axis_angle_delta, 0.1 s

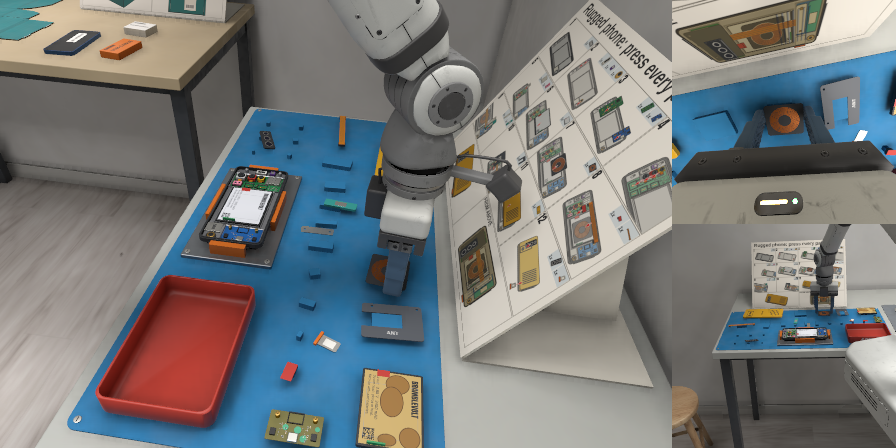R 663 61 19, 0 0 -100, -40 -91 0, 52. Camera 502 -311 407, 17 75 -64, 98 -18 5

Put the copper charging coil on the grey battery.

position: 0.0 0.0 0.0; gripper: 4.9
